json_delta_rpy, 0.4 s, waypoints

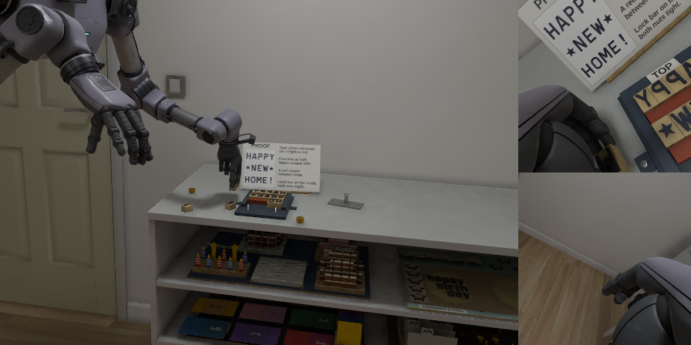R 430 -247 345, 0 0 -100, 100 0 0, 96, tips 15 -12 123, 26 105 124, 5 106 125, -16 106 122, -40 102 103. L 260 524 66, 7 -21 -97, 31 -93 22, 28, tips 15 -24 124, 22 -67 125, 5 -67 125, -12 -41 58, -27 -38 53. Base. Camera 1031 -959 558, -40 88 -26, 90 42 4

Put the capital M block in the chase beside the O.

{"right": {"position": {"x": 0.1, "y": 0.0, "z": -0.9}}, "left": {"position": {"x": 24.5, "y": -5.1, "z": 5.0}, "rotation": {"roll": 0.0, "pitch": -0.3, "yaw": -35.2}, "grip": 0.13, "thumb": {"thumb_x": 0.7, "thumb_y": -8.4, "thumb_z": -1.8}, "index": {"index_x": 0.0, "index_y": 3.4, "index_z": -0.7}, "middle": {"middle_x": 0.0, "middle_y": 4.2, "middle_z": -1.4}, "ring": {"ring_x": 0.0, "ring_y": -1.2, "ring_z": -2.4}, "little": {"little_x": 0.1, "little_y": -0.8, "little_z": -1.4}}, "base": {"forward": -0.1, "left": 0.1, "turn_left": 0.0}}
